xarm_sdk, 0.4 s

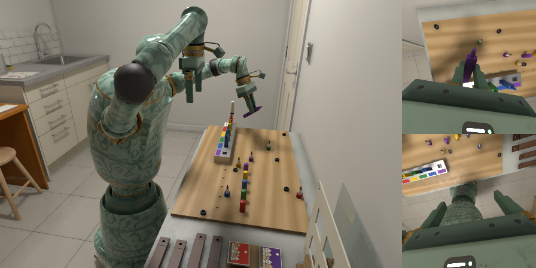R 377 -164 341, 0 0 -100, 0 -100 0, 110. L 567 182 173, 38 -14 -92, -35 -94 0, 21. Base. Camera 571 -966 590, -19 88 -43, 98 21 -1
right.set_servo_cartesian([377.5, -164.3, 341.3, -180.0, 0.1, 0.0])
right.set_gripper_position(850)
left.set_servo_cartesian([567.4, 182.1, 173.5, -179.9, -23.6, -20.6])
left.set_gripper_position(165)
base.move(0.0, 0.0, 0.0)

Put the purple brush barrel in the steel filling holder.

right.set_servo_cartesian([377.4, -164.4, 341.3, -180.0, 0.1, 0.0])
left.set_servo_cartesian([562.3, 155.0, 211.6, -180.0, -29.5, -18.2])
left.set_gripper_position(143)
